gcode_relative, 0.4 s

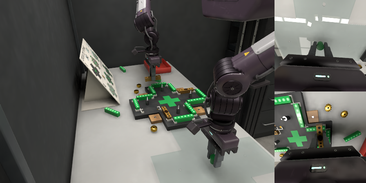R 326 -211 101, 0 0 -100, -20 -98 0, 17. L 384 311 38, 0 0 -100, -20 -98 0, 25. Base. Camera 747 624 511, -32 -82 -46, -92 39 -6

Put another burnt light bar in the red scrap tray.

T1 G91 G1 X-48.6 Y-82.6 Z0.4 A0.0 B0.0 C0.0 S8.8
T2 G91 G1 X-0.1 Y-0.4 Z0.2 A0.0 B0.0 C0.0 S0.5
